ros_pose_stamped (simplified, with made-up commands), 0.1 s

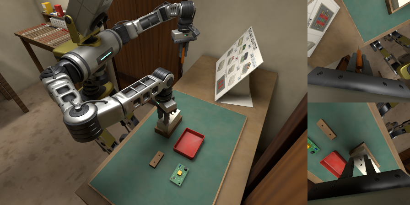R 427 -98 109, 0 0 -100, -84 53 0, 30. L 400 240 236, 0 1 -100, -79 -62 -1, 15. Base. Camera 618 -555 668, -33 65 -68, 91 41 -5
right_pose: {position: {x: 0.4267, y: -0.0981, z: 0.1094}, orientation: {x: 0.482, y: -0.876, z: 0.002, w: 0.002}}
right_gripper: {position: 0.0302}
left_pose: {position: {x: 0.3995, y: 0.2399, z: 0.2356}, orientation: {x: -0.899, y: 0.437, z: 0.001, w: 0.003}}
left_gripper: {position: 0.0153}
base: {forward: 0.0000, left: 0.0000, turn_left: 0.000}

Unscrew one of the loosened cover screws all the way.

right_pose: {position: {x: 0.4278, y: -0.0945, z: 0.1157}, orientation: {x: 0.374, y: -0.927, z: -0.001, w: 0.001}}
left_pose: {position: {x: 0.3994, y: 0.2399, z: 0.2357}, orientation: {x: -0.899, y: 0.437, z: 0.001, w: 0.003}}
left_gripper: {position: 0.0000}
base: {forward: -0.0003, left: 0.0000, turn_left: 0.000}
